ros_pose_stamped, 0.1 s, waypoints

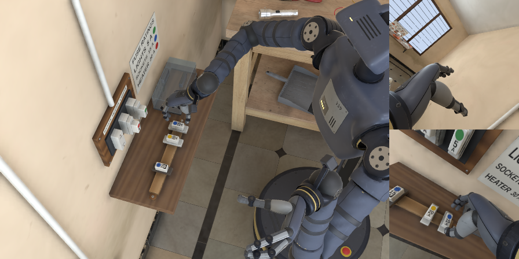R 545 -258 86, 8 13 -99, 86 -51 0, 56, tips 15 11 125, 24 83 126, 7 82 125, -10 40 66, -22 39 59. L 497 351 594, 98 -18 13, -15 -97 -21, 96, tips 15 12 123, 21 -106 124, 4 -106 125, -13 -107 122, -28 -104 102. Base. Camera 636 643 1480, -9 -51 -85, -97 23 -4
right_pose: {position: {x: 0.5450, y: -0.2575, z: 0.0862}, orientation: {x: -0.867, y: -0.491, z: -0.068, w: 0.039}}
right_gripper: {position: 0.0565}
right_thumb: {thumb_x: 0.0150, thumb_y: 0.0110, thumb_z: 0.1246}
right_index: {index_x: 0.0242, index_y: 0.0825, index_z: 0.1257}
right_middle: {middle_x: 0.0066, middle_y: 0.0824, middle_z: 0.1252}
right_ring: {ring_x: -0.0098, ring_y: 0.0399, ring_z: 0.0659}
right_little: {little_x: -0.0217, little_y: 0.0386, little_z: 0.0594}
left_pose: {position: {x: 0.4965, y: 0.3512, z: 0.5942}, orientation: {x: -0.648, y: 0.129, z: -0.751, w: 0.012}}
left_gripper: {position: 0.0960}
left_thumb: {thumb_x: 0.0150, thumb_y: 0.0120, thumb_z: 0.1231}
left_index: {index_x: 0.0211, index_y: -0.1057, index_z: 0.1242}
left_middle: {middle_x: 0.0040, middle_y: -0.1062, middle_z: 0.1253}
left_ring: {ring_x: -0.0126, ring_y: -0.1069, ring_z: 0.1215}
left_little: {little_x: -0.0282, little_y: -0.1044, little_z: 0.1022}
base: {forward: 0.0000, left: 0.0000, turn_left: 0.000}

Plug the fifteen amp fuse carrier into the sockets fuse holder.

right_pose: {position: {x: 0.5451, y: -0.2576, z: 0.0791}, orientation: {x: -0.866, y: -0.494, z: -0.069, w: 0.037}}
right_gripper: {position: 0.0562}
right_thumb: {thumb_x: 0.0146, thumb_y: 0.0106, thumb_z: 0.1246}
right_index: {index_x: 0.0241, index_y: 0.0834, index_z: 0.1257}
right_middle: {middle_x: 0.0066, middle_y: 0.0833, middle_z: 0.1251}
right_ring: {ring_x: -0.0099, ring_y: 0.0399, ring_z: 0.0660}
right_little: {little_x: -0.0215, little_y: 0.0386, little_z: 0.0594}
left_pose: {position: {x: 0.4964, y: 0.3514, z: 0.5942}, orientation: {x: -0.648, y: 0.129, z: -0.751, w: 0.012}}
base: {forward: -0.0002, left: 0.0000, turn_left: 0.001}
